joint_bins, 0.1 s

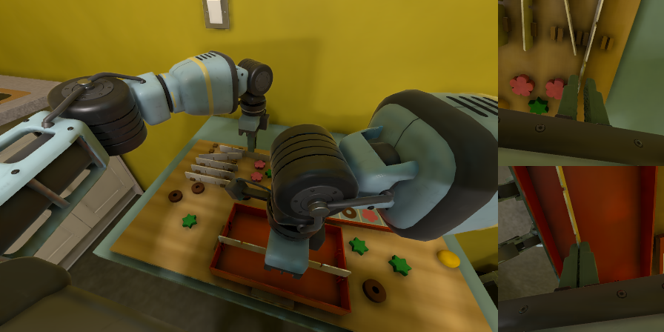R joints 137 14 -94 119 -78 83 14, 352 1 77, 0 0 -100, 100 0 0, 1. L joints 130 15 -98 55 99 -89 -53, 661 134 61, 1 1 -100, 100 -5 0, 9. Torso joints 323. Base. Head 15 44. Camera 220 22 408, 70 19 -69, 27 -96 0

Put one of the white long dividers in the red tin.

126 128 126 128 126 127 129 0 127 128 128 129 128 129 128 23 128 128 128 128 128 128
